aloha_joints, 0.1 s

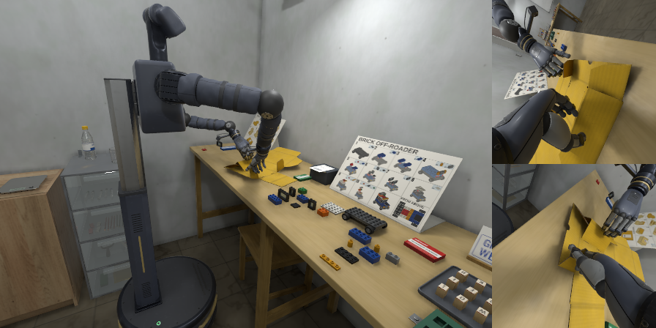R joints 83 38 -121 98 79 -26 -26, 490 -124 42, 20 -17 -96, 7 98 -16, 0, tips 63 96 80, 23 81 105, 5 85 112, -13 79 106, -32 69 91. L joints 35 41 -54 95 75 -48 -71, 526 124 61, 42 -5 -91, 8 100 -2, 38, tips 15 -17 124, 20 -62 122, 4 -77 125, -12 -78 122, -27 -80 109. Torso joints 850. Base. Camera -93 -1082 477, 44 84 -32, 89 -45 3
[0.611, 0.721, -0.936, 1.658, 1.307, -0.846, -1.239, 0.40, 0.015, -0.017, 0.124, 0.020, -0.062, 0.122, 0.004, -0.077, 0.125, -0.012, -0.078, 0.122, -0.027, -0.080, 0.109, 1.445, 0.665, -2.116, 1.708, 1.376, -0.455, -0.462, 0.00, 0.063, 0.096, 0.080, 0.023, 0.081, 0.105, 0.005, 0.085, 0.112, -0.013, 0.079, 0.106, -0.032, 0.069, 0.091, 0.850, 0.000, 0.000, 0.000]

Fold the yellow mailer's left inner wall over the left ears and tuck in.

[0.606, 0.713, -0.959, 1.629, 1.250, -0.854, -1.213, 0.36, 0.015, -0.016, 0.124, 0.022, -0.056, 0.122, 0.004, -0.077, 0.125, -0.012, -0.077, 0.122, -0.027, -0.080, 0.109, 1.447, 0.658, -2.114, 1.698, 1.393, -0.458, -0.476, 0.00, 0.064, 0.096, 0.079, 0.023, 0.081, 0.105, 0.005, 0.085, 0.112, -0.014, 0.078, 0.105, -0.032, 0.069, 0.091, 0.849, 0.000, 0.000, 0.001]
